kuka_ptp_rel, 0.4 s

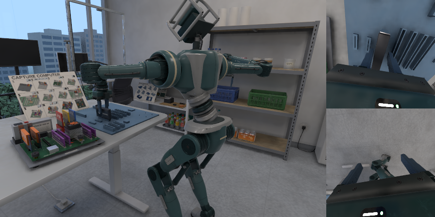R joints 93 135 -78 131 -82 101 -118, 140 -498 188, 1 1 -100, -91 -42 -1, 110. L joints 84 72 -94 106 85 -81 49, 421 364 72, 1 0 -100, 25 -97 0, 39. Torso joints 313. Base. Camera -645 826 413, 72 -64 -28, -66 -75 3

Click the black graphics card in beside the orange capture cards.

L: PTP_REL {A1 0.03, A2 0.02, A3 0.03, A4 0.02, A5 0.03, A6 -0.06, A7 0.00}
L: GRIP(0.0)
